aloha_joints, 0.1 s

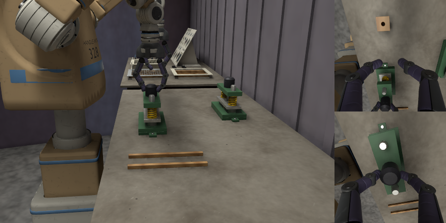R joints 141 -14 -118 107 -36 34 -126, 274 1 134, 0 0 -100, 95 -30 0, 32, tips 0 -25 146, 0 24 146. L joints 133 28 -110 126 -69 30 4, 310 203 173, 0 0 -100, 100 -4 0, 30, tips 0 23 146, 0 -23 146. Torso joints 481. Base. Camera 214 -995 360, 11 95 -30, 99 -11 0
[2.329, 0.495, -1.921, 2.195, -1.210, 0.525, 0.068, 0.24, 0.000, 0.023, 0.146, 0.000, -0.023, 0.146, 2.460, -0.250, -2.064, 1.874, -0.627, 0.593, -2.202, 0.26, 0.000, -0.025, 0.146, 0.000, 0.024, 0.146, 0.481, 0.000, 0.000, 0.000]

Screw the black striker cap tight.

[2.329, 0.495, -1.921, 2.194, -1.210, 0.525, 0.066, 0.24, 0.000, 0.023, 0.146, 0.000, -0.024, 0.146, 2.440, -0.244, -2.046, 1.871, -0.662, 0.585, -2.054, 0.14, 0.000, -0.010, 0.141, 0.000, 0.003, 0.139, 0.481, 0.000, 0.000, 0.000]
